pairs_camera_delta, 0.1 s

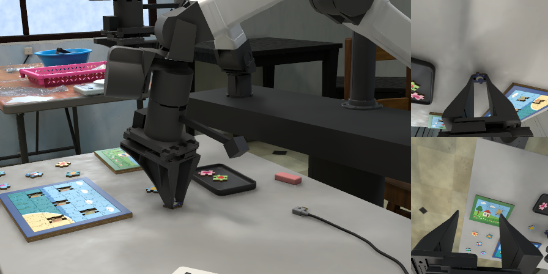R -113 -136 1123, 1 96 27, 58 21 -78, 75. L -46 93 830, -19 90 39, -58 22 -79, 23. Camera 1108, -3 -97 -25

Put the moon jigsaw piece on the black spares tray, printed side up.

R: position x=+0 y=+0 z=+0 rotation rx=+0.1 ry=-0.1 rz=+0.0 | L: position x=+6 y=-11 z=+1 rotation rx=+0.1 ry=-0.3 rz=-0.8 grip=-10
